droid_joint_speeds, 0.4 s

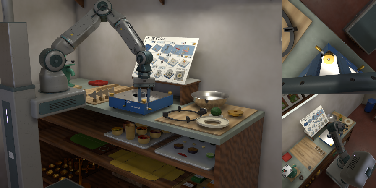R joints 16 46 -44 111 46 43 46, 371 -357 91, -1 1 -100, -74 67 1, 36. Torso joints 517. Base. Camera -855 -1404 508, 73 64 -23, 66 -75 0

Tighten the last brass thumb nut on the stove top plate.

[0.35, -0.18, 0.49, 0.00, -0.50, -0.20, -1.68, 0.68, 0.000, 0.000, 0.000, 0.000]
